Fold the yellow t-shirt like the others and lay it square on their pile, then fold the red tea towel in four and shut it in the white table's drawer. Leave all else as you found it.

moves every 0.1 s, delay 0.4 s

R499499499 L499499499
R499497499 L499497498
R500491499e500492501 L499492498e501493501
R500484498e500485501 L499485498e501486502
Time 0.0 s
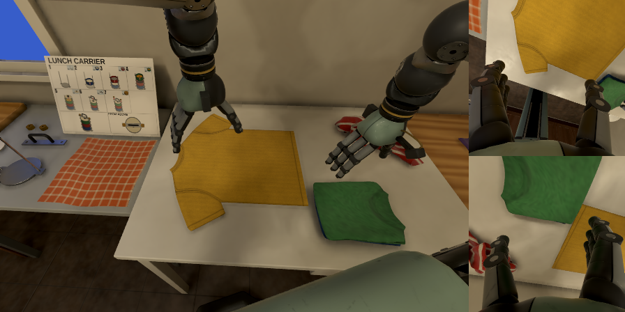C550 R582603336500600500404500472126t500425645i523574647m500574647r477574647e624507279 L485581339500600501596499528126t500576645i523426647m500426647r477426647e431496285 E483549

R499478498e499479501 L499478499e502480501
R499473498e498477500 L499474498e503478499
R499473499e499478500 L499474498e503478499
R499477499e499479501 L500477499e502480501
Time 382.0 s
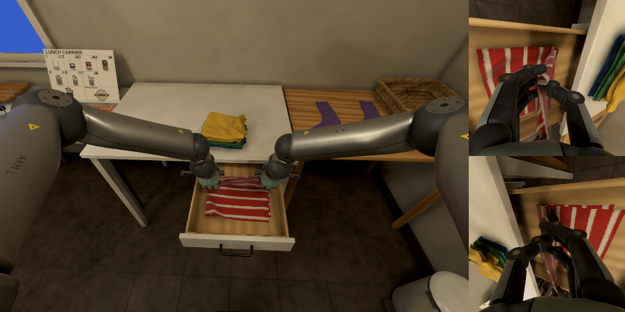C547 R533665373502588547497547412000t500498645i523497643m500515648r477500645e586553315 L479665375502588548504452588000t500497643i523491645m500480648r477486645e422553321 E502547

R501518483 L500517483
R500517483 L500518483
R500517484 L499517484
R500517485 L499518484e496516497
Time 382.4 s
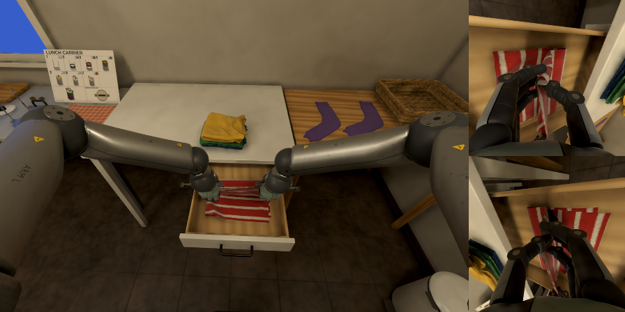C547 R533673365502588547496547412000t500498645i523497643m500515648r477500645e588560315 L479673368502588547504453588000t500497643i523491645m500480648r477486645e420561320 E502547

R501517486e502517496 L500517486e493520495
R501516487e505520494 L500515487e495518495
R501513490500501500500e504516495 L499512490
R501508493 L499509493
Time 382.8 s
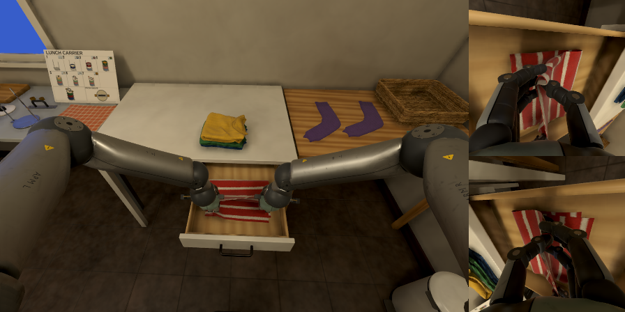C547 R532681358502588547496547412000t500498645i523497643m500515648r477500645e588566314 L479681361502588547504453588000t500497643i523491645m500480648r477486645e420566320 E502547

R500505496 L499506495
R500502498
hold
hold
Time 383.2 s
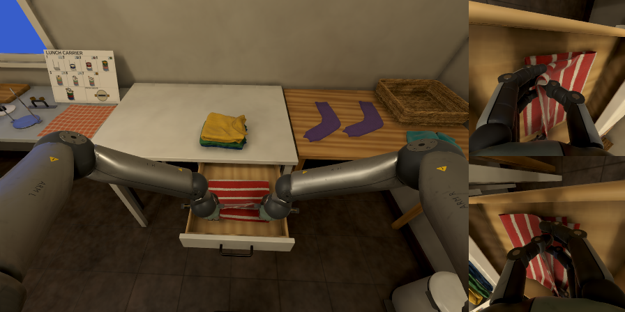C547 R532687354502588547496547412000t500498645i523497643m500515648r477500645e590573312 L479687356502588547504453588000t500497643i523491645m500480648r477486645e418573318 E502547

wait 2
R500500497501500500500 L500500498
R500502495 L500502495501500499500
R501503493502500500500 L500503493
R500503493502500500500 L499503493502500500500
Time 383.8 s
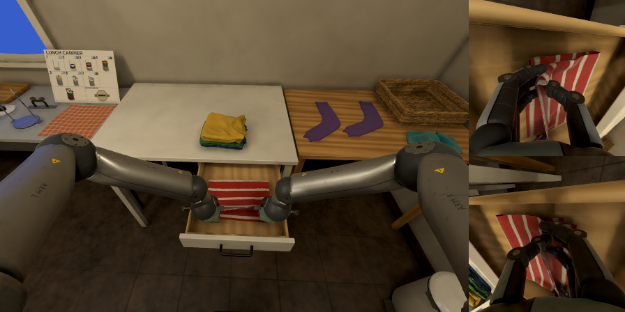C547 R532688353502588547496547412000t500498645i523497643m500515648r477500645e590574312 L479688355502588547504453588000t500497643i523491645m500480648r477486645e418574318 E502547

R500503493502500500500 L500502493
R500502494 L501502494
L500501496501501500500
hold
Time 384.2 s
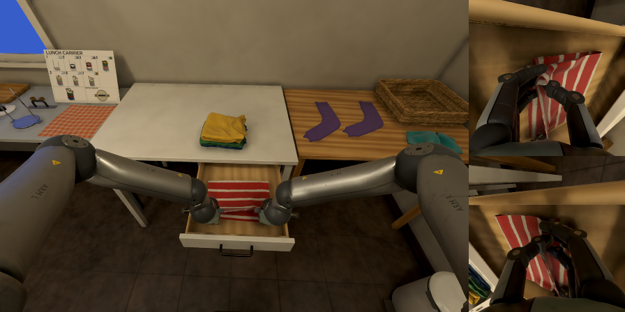C547 R532689351502587549496549413000t500498645i523497643m500515648r477500645e590575311 L479689354502588548504452587000t500497643i523491645m500480648r477486645e418575317 E502547

hold
R500499499
Rt500514492m500486495 Lt500492495
Rt500505496i500506502m500491497r500503500 Lt500500498i500499499m500509497r500499500
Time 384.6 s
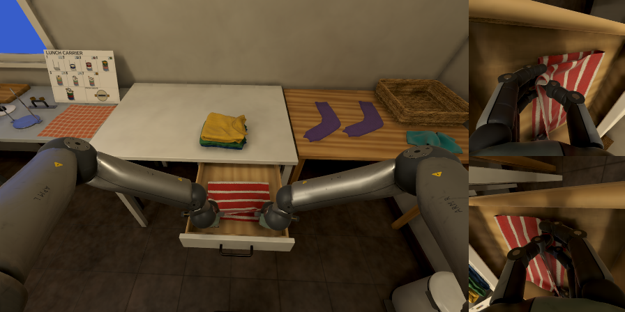C547 R532690349502587550496550413000t500498645i523497643m500515648r477500645e590576311 L479690352503587550505450587000t500497643i523491645m500480648r477486645e418576317 E502547

Rt500489499i500518503m500501498r500515501 Lt500516501i500491500m500502498r500494501
Rt500479500i500524503m500508498r500516501 Lt500526502i500486501m500496499r500490502
Rt500477500i500520502m500510499r500519501 L500499500500500499500t500527503m500494500
Rm500508500r500513501 Lt500518501
Rt500492500 L501499499t500508500
Rm500501500 Lt500503500m500499500
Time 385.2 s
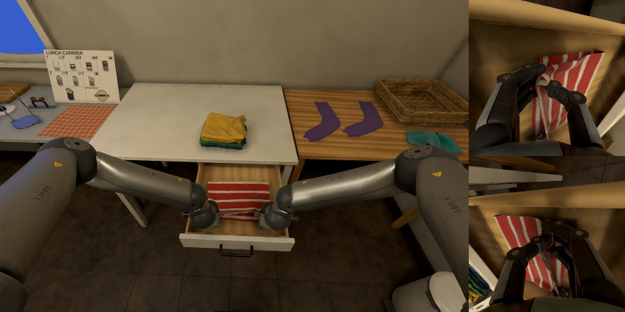C547 R532690349502587550496550413001t500496644i523503645m500515648r477504645e590576311 L479690352503587550505450587001t500501642i523489645m500482647r477485645e418576317 E502547

hold
hold
R500499498 L500499498
R500499497 L500499497
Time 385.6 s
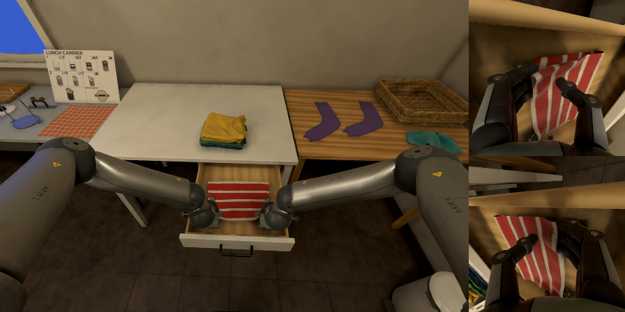C547 R532690349502587550496550413031t500475645i523523647m500524647r477522646e590576311 L479690352503587550504450587031t500525645i523477646m500476647r477477647e418576317 E502547

R500498496 L499498496
R500498495 L500497495
R500497495 L500497495
R500496494 L500496494
R499494494 L500494494
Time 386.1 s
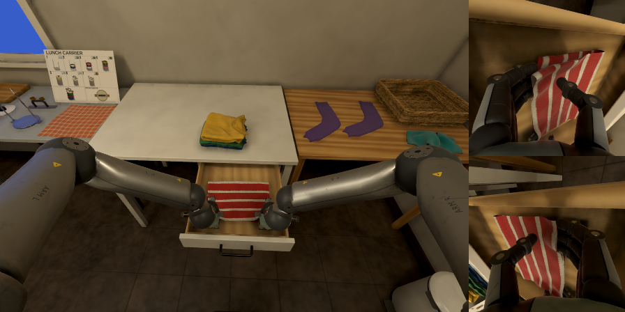C547 R532690349502587550496550413031t500475645i523523647m500524647r477523647e590576311 L479690351503587550504450587032t500525645i523477646m500476647r477477647e418576317 E502547

R500492494 L500492494
R500490494 L499491493
R499487494 L499487494
R500483494 L500483495
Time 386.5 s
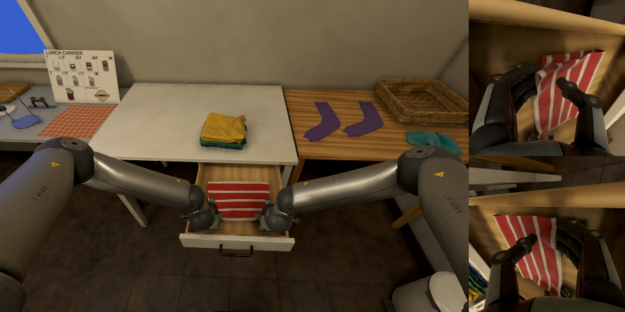C547 R532689347502587550496550413031t500475645i523523647m500524647r477523647e591576310 L479689349503587550504450587032t500525645i523477646m500476647r477477647e417576317 E502547

R500478495 L501478496
R500473497 L500473496
R500469498 L500468498e498481503
R499467499 L500467499e499480503
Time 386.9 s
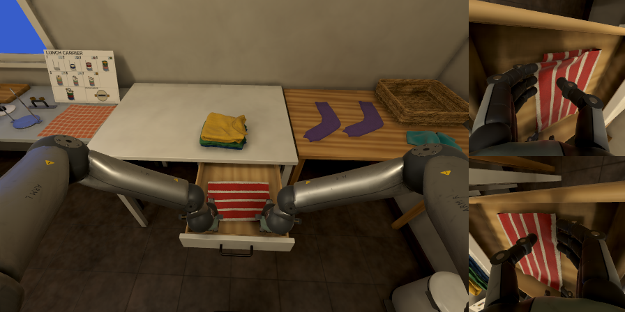C547 R532685345502587550496550413031t500475645i523523647m500524647r477523647e593574310 L479685347503587550504450587032t500525645i523477646m500476647r477477647e415574317 E502547

R500467499 L501467500
R500472499 L499473499
R500483499 L500483500
L500494499
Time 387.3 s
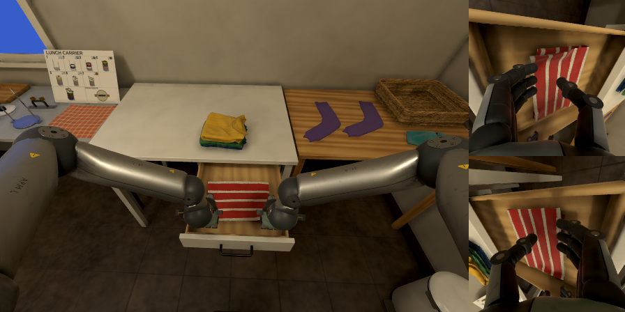C547 R532674343502587550496550413031t500475645i523523647m500524647r477523647e596568310 L479674346504587550504450586032t500525645i523477646m500476647r477477647e413568317 E502547

hold
hold
hold
hold
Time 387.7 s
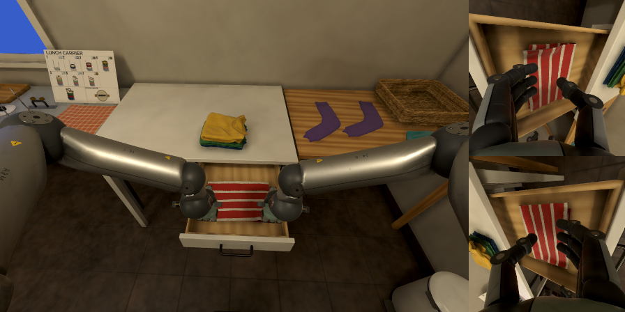C547 R532663344502587550496550413031t500475645i523523647m500524647r477523647e597562311 L479663346504587550504450587032t500525645i523477646m500476647r477477647e412562318 E502547

L500499499
L500499500
hold
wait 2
R500498499501499500500t500503500i500495499m500496500r500497500e500496501 L499498498
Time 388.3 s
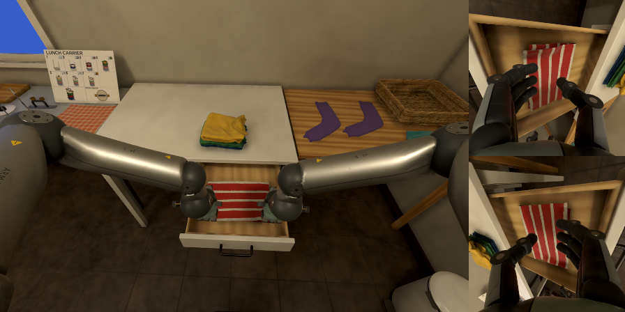C547 R532663343502587550496550413031t500475645i523523647m500524647r477523647e597562311 L479663346503587550504450587032t500525645i523477646m500476647r477477647e412562318 E502547

R501496498503498500500t500507500i500494499m500493500r500493500 L498496498
R503495496505496500500t500510500i500494500m500490500r500490500 L495493497500499500500
R504495494507494500500t500505500i500495500m500495500r500495500 L492491496
R505494491509492501500t500505500i500495500m500495500r500495500 L490489495499499501500
R505494489510491501500t500501500i500499500m500499500r500499500 L488488495
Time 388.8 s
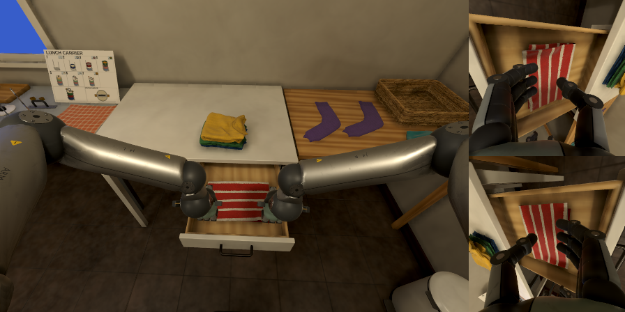C547 R532663343502586550497550414030t500475645i523522647m500523647r477523647e597561311 L479663346503587550504450587032t500525645i523477646m500476647r477477647e412561318 E502547

R505495488510491501500t500506498i500498499m500497499r500497499 L488488495
R503497488509492501500t500502500i500498500m500498500r500498500e523497486 L489490496
R502497488508493501500t500504498i500498499m500498499r500498499e518496489 L489490496499499500500
R502497487507494501500t500500501i500499501m500499501r500500501e508493495 L489490497
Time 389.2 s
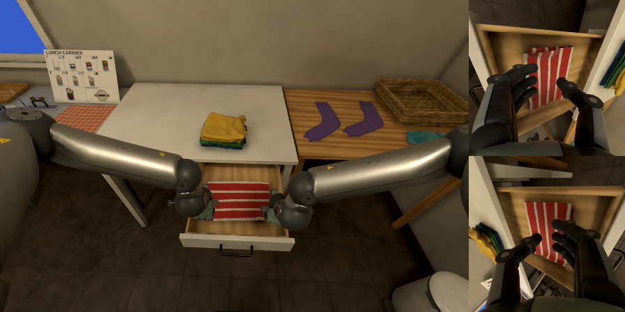C547 R534661341496581558504559419015t500483645i523516647m500515647r477515647e603561308 L476659345503587549503451587032t500525645i523477646m500476647r477477647e409559317 E502547

R502498487506494502500t500502500i500499500m500499500r500499500e509502492 L489491497
R504498487506494502500t500498501i500501500m500501500r500501500e518522482 L489491497
R507499483506495501500t500499501i500499500r500500499e522538473 L489491497
R507500479506495501500m500501500r500501500e517541473 L489490497499499501500
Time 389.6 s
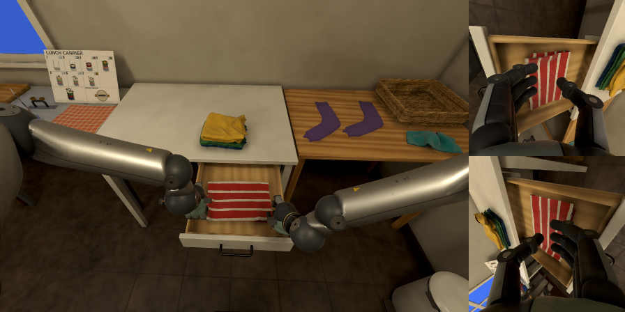C547 R535660337488573567513568428009t500486644i523513646m500513646r477513646e611560302 L470654344502587549503451587032t500525645i523477646m500476647r477477647e404556315 E502547

R507502475506495502500r500500501e513539473 L487489498
R507504470507494502500e513540467 L484488499499499500500
R506504468508493501500e514537462 L481488499
R505505469508493501500e515530460 L480488499
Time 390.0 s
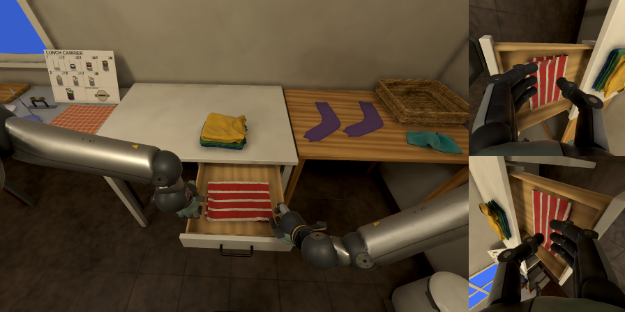C547 R537660330482569570517573434009t500486645i523513646m500513646r477513646e618568295 L466651343502588548503452588032t500525645i523477646m500476647r477477647e398553312 E502547

R503508472506494501500e512523463 L480487499499500500500
R501512477505496501500e508518472 L480487500
R500519482503498501500e502518477 L479488501499500500500
R500527485e499520479 L478489500498500500500
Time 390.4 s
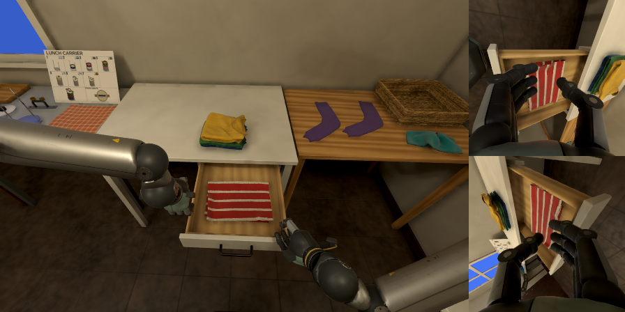C547 R539662317473563573521578441010t500485645i523512647m500513646r477513647e625584281 L459646342501588547502453588032t500525645i523477646m500476647r477477647e391550308 E502547

R500532488e497520481 L477488500
R500532492e496518482 L477488499499500500500
R500532496500499500500e496516484 L476487499
R500531499e493514491 L476488499499500501500
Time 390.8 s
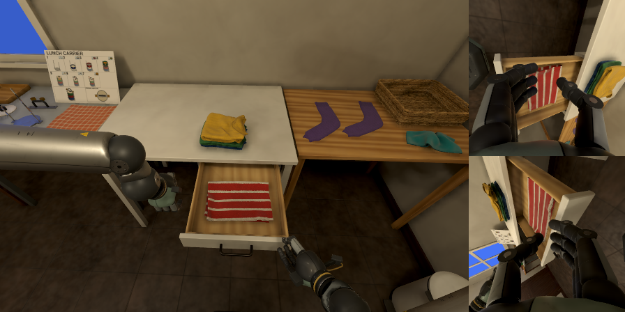C547 R540667308467558575524582447010t500485645i523512646m500513646r477513647e628593268 L450641343501589546502454589032t500525645i523477646m500476647r477477647e382547301 E502547

R500528501 L477489500
R500522503 L480491501499499500500
R500517503 L484494500
R500511503 L490495500499500500500
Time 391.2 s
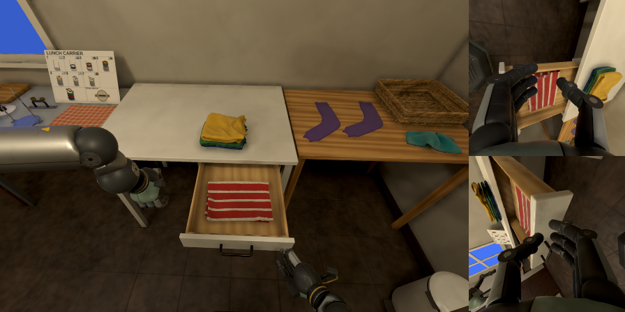C547 R540682304467557575523582448010t500485645i523512646m500513646r477513647e626601260 L440636343501590544502456590032t500525645i523477646m500476647r477477647e373545290 E502547

R500506501 L495497499
L498498499
hold
hold
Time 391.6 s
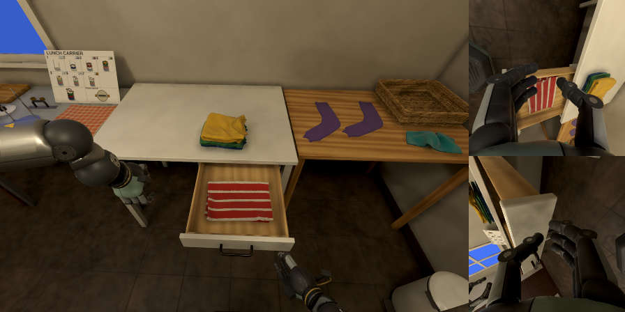C547 R540692306467557575523582448010t500485645i523512646m500513646r477513647e623606259 L431632343500590543501457590032t500525645i523477646m500476647r477477647e367545282 E502547

hold
hold
R501499500
hold
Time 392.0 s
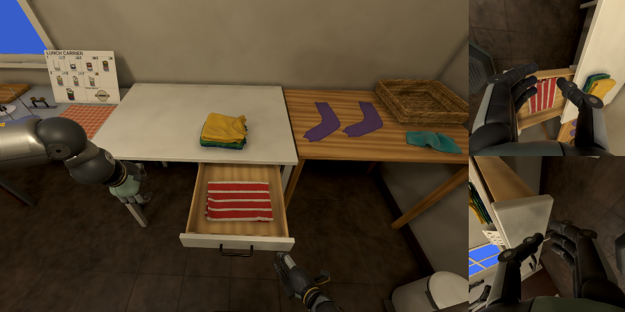C547 R540694306467557575524582448010t500485645i523512646m500513646r477513647e622607260 L429631343500591542501458591032t500525645i523477646m500476647r477477647e366545280 E502547

R500500500
hold
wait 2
R500499500
hold
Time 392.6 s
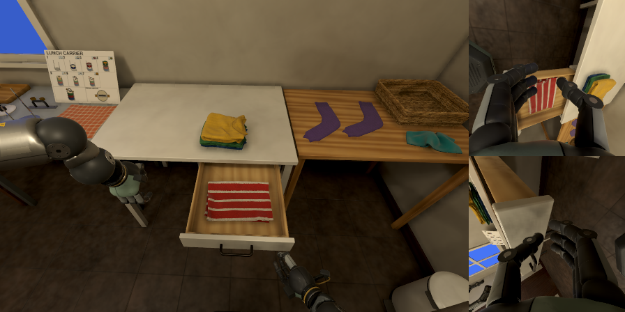C547 R540694306467557575524582448010t500485645i523512646m500513646r477513647e622606260 L429631343500591542501458591032t500525645i523477646m500476647r477477647e366545280 E502547

R501499501
R501500502
R500500503
R500499504
R501499506
R501500507
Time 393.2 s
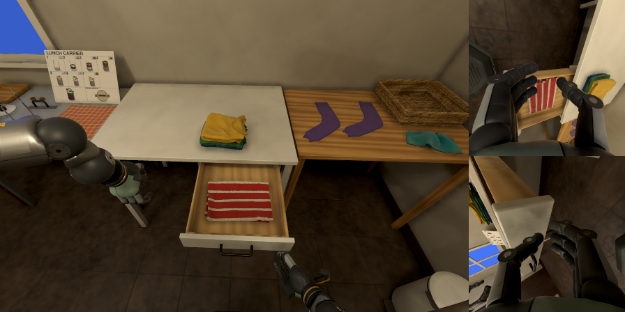C547 R540694307467557575524582448010t500485645i523512646m500513646r477513647e622606260 L429631343500591542501458591032t500525645i523477646m500476647r477477647e366545280 E502547

R500500508
R500499510500501501500
R501499513t500499500
R501500515501502500500
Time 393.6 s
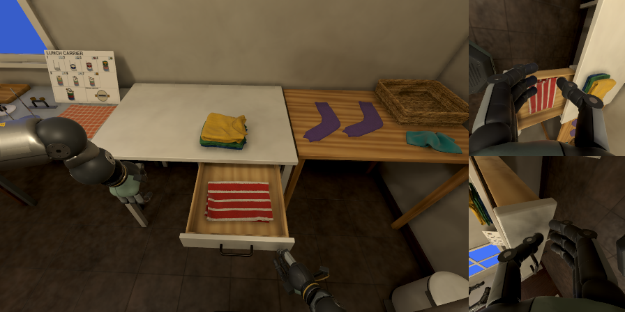C547 R540694309467557575524582448010t500485645i523512646m500513646r477513647e622606261 L429631343500591542501458591032t500525645i523477646m500476647r477477647e366545280 E502547

R501500517501502500500t500497501
R501500518500502500500
R501500520500503500500t500496502e496499511
R501500522501503500500t500495502e495499512
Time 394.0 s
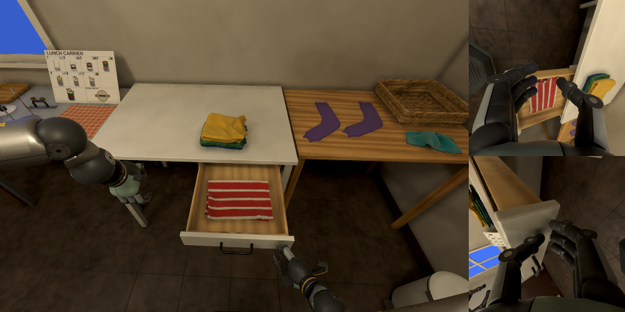C547 R540694313467557575523582448008t500488644i523512646m500513646r477513647e622605263 L429631343500591542501458591032t500525645i523477646m500476647r477477647e366545281 E502547

R501500523501502500500
R501499524501502500500t500495502
R501499525500502500500t500495502
R501499526500502501500
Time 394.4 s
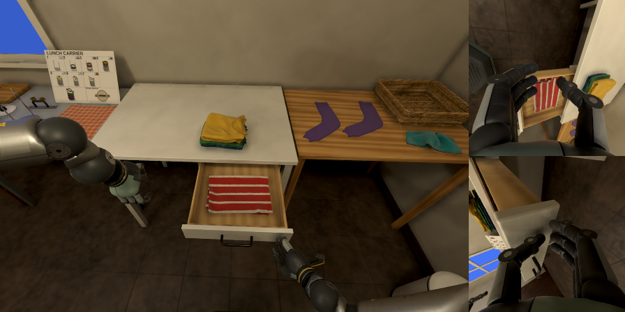C547 R540694320469557577521582447007t500488644i523512646m500513646r477513647e621605265 L429631343500591542501458591032t500525645i523477646m500476647r477477647e366545281 E502547

R501499526501502501500t500494502
R501499527501503500500
R500499527t500494502
R500499526501502500500
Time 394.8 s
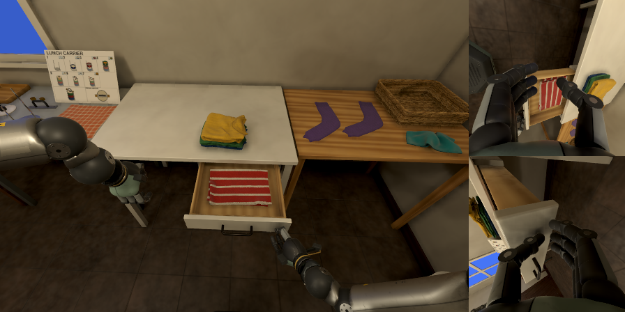C547 R540694330472556578519583447008t500487644i523512646m500513646r477513647e619605269 L429631343500591542501458591032t500525645i523477646m500476647r477477647e366545281 E502547

R500499525501502500500t500494502
R500499525500502500500
R500498525500502501500e493498512
R501499524501502501500e492499512
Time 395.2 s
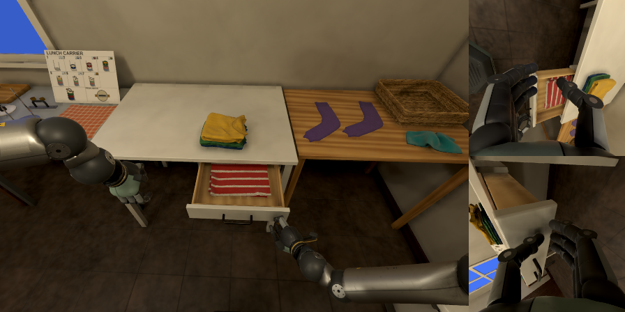C547 R541695341474555579517583447009t500486645i523512646m500513646r477513647e617605272 L429631343500591542501458591032t500525645i523477646m500476647r477477647e366545280 E502547

R501499523501502500500
R500499522501502500500
R500498522501502500500t500495502
R500498522501502500500
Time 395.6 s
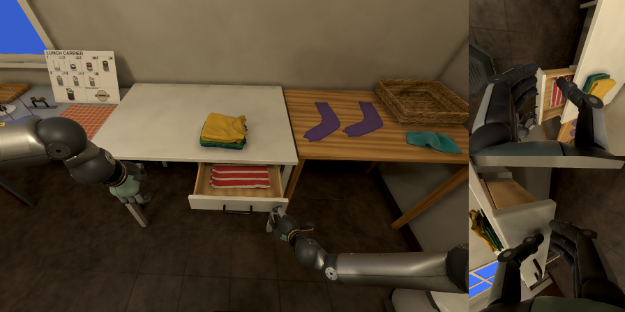C547 R541695351476555580515584447010t500486645i523512646m500513646r477513647e614605276 L429631343500591542501458591032t500525645i523477646m500476647r477477647e366545280 E502547

R501498523501502501500
R501499523501502500500
R500499522501502500500
R500499521501502500500
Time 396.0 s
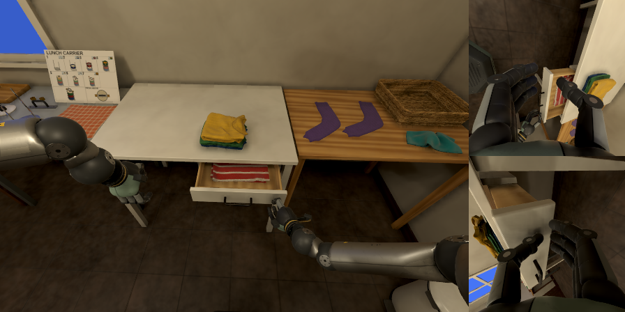C547 R541695360479554582514584448010t500485645i523512646m500513646r477513647e611605279 L429631343500591542501458591032t500525645i523477646m500476647r477477647e366545280 E502547

R500498521501502500500t500496502
R501499521501502500500
R501499522501502501500
R501499522t500496501
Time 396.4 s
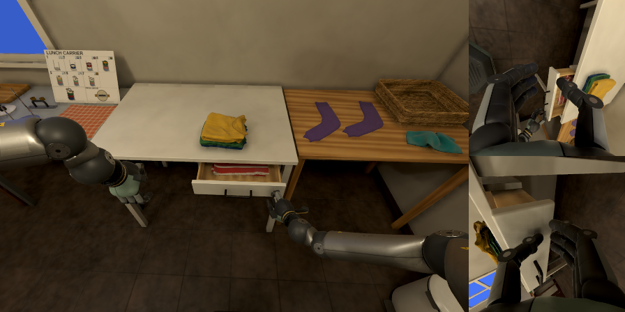C547 R541695370481553583512585449010t500485645i523512646m500513646r477513647e608606282 L429631343500591542501458591032t500525645i523477646m500476647r477477647e366545280 E502547

R501499522501502500500t500497501
R500499521
R501499519501502500500t500497501
R501499517
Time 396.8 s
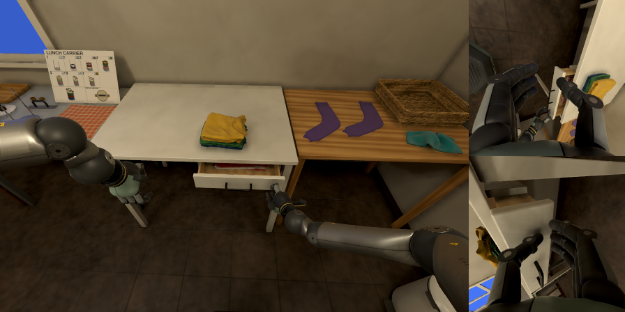C547 R541695379483551584510586450011t500485646i523512646m500513646r477513647e603607285 L429631343500591542501458591032t500525645i523477646m500476647r477477647e366545280 E502547

R501499514t500498500
R501499511500501500500
R501499507
R501499505
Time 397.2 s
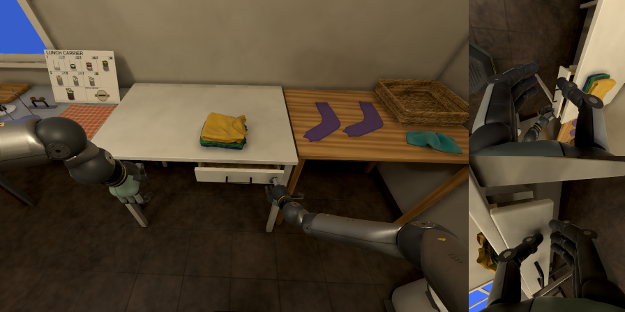C547 R541695387485550585509586450011t500485646i523512646m500513646r477513647e598608288 L429631343500591542501458591032t500525645i523477646m500476647r477477647e366545280 E502547

Rt500498501
hold
hold
R501499501
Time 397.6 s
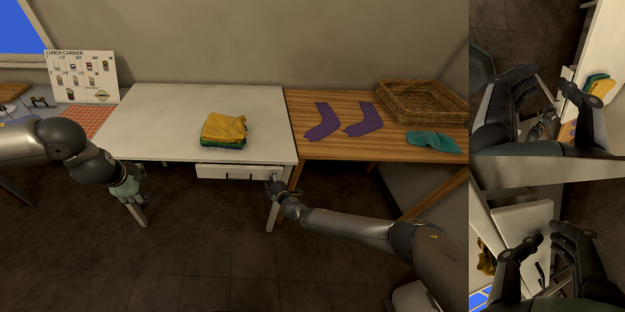C547 R542695392486550585508587450010t500485645i523512646m500513646r477513647e596608289 L429631343500591542501458591032t500525645i523477646m500476647r477477647e366545280 E502547

R501499503
R501500505
R501500505
R501499505
R501499505
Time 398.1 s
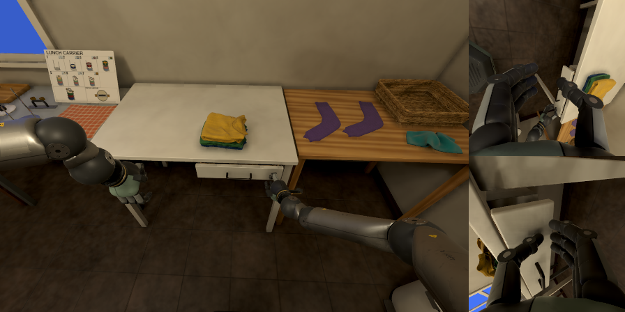C547 R542695393486550585508586450010t500486645i523512646m500513646r477513647e595608290 L429631343500591542501458591032t500525645i523477646m500476647r477477647e366545280 E502547

R501499505
R501499504
R500499504
R500499505
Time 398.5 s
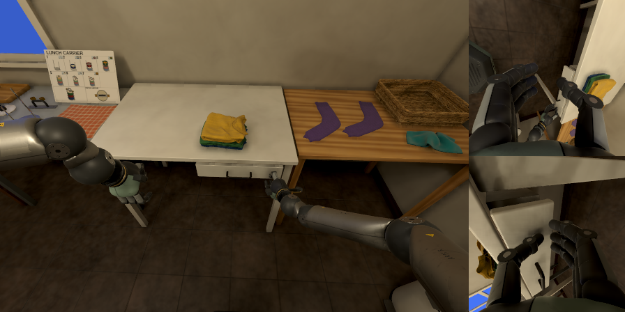C547 R542695395486550585508587450010t500486645i523512646m500513646r477513647e594608290 L429631343500591542501458591032t500525645i523477646m500476647r477477647e366545280 E502547

R501499505
R501499505
R501499505
R501499505
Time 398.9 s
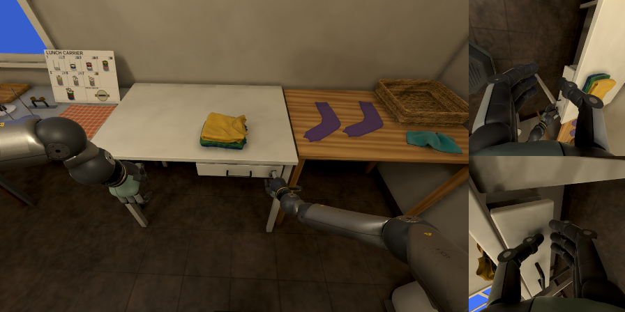C547 R542695396486550585508586450010t500486645i523512646m500513646r477513647e593608291 L429631343500591542501458591032t500525645i523477646m500476647r477477647e366545280 E502547

R501499505t500498502
R501499504
R500499504
R500500505
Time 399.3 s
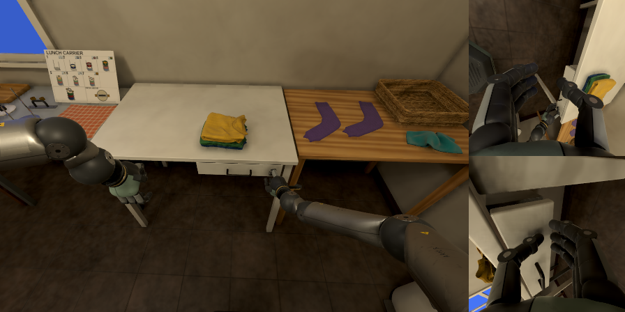C547 R542695398486550585508587450010t500486645i523512646m500513646r477513647e592608292 L429631343500591542501458591032t500525645i523477646m500476647r477477647e366545280 E502547

R500500505t500497501
R501499506t500496501
R502499507t500495501
R501500499t500494502
